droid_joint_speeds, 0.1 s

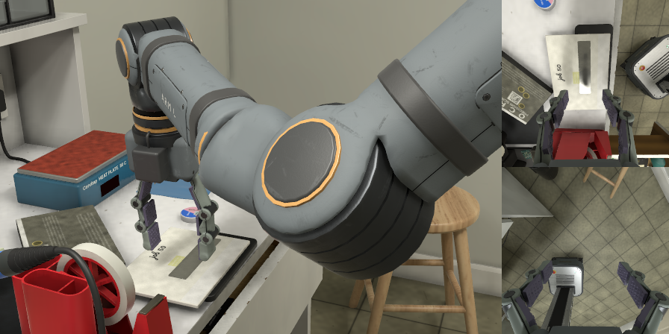R joints 51 0 55 0 -105 0, 641 -216 129, 0 0 -100, 0 -100 0, 106. L joints 13 41 85 45 -96 -46, 488 437 61, 6 -6 -100, -69 -72 0, 61. Torso joints 707. Camera -163 602 424, 86 -34 -38, -38 -93 -2

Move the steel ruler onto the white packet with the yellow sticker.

[0.00, 0.00, 0.00, 0.00, 0.00, 0.00, 0.00, 0.12, 0.20, 0.23, 0.23, -0.27, 0.18, 0.28, 0.000]
